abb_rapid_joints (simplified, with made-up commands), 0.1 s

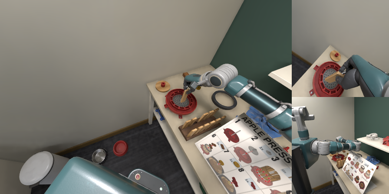R joints 73 40 -79 99 68 -55 15, 580 -28 214, 1 1 -100, 71 71 1, 0, tips 15 36 124, 16 56 126, 7 44 65, -10 41 58, -21 40 53. Torso joints 779. Base. Camera 123 25 692, 55 23 -80, 39 -92 0
MoveAbsJ [73.0,40.0,-78.9,98.8,67.7,-55.4,15.0], v10, fine, tool0;
g_MoveTo 0.0;
Set_thumb [15.0,36.3,123.8];
Set_index [16.0,55.8,125.7];
Set_middle [6.5,43.8,65.1];
Set_ring [-9.6,41.0,57.7];
Set_little [-21.4,40.0,52.6];
Set_torso [779.2];
Set_base [0.0,0.0,0.0];

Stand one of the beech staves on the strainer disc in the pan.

MoveAbsJ [73.8,31.8,-80.4,90.4,66.4,-54.0,15.4], v400, fine, tool0;
g_MoveTo 0.6;
Set_thumb [17.0,49.3,119.8];
Set_index [19.0,41.5,119.5];
Set_middle [6.5,43.8,63.7];
Set_ring [-10.6,41.8,56.3];
Set_little [-21.0,40.0,52.5];
